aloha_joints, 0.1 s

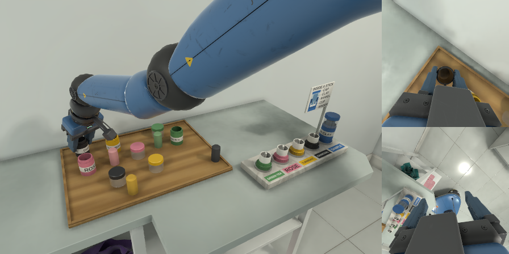R joints 0 38 77 0 -115 10, 637 -213 205, 0 0 -100, -17 -99 0, 94. L joints 53 44 34 -3 -49 6, 488 770 54, 26 40 -88, 84 -54 0, 40. Torso joints 764. Base. Camera -103 397 475, 86 6 -51, 8 -100 1
[0.925, 0.766, 0.596, -0.046, -0.864, 0.098, 0.42, -0.004, 0.667, 1.346, 0.000, -2.011, 0.175, 1.00, 0.764, 0.000, 0.000, 0.000]

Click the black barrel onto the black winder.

[0.919, 0.701, 0.800, -0.040, -1.003, 0.087, 0.37, -0.004, 0.666, 1.348, 0.001, -2.012, 0.175, 1.00, 0.764, 0.000, 0.000, 0.000]
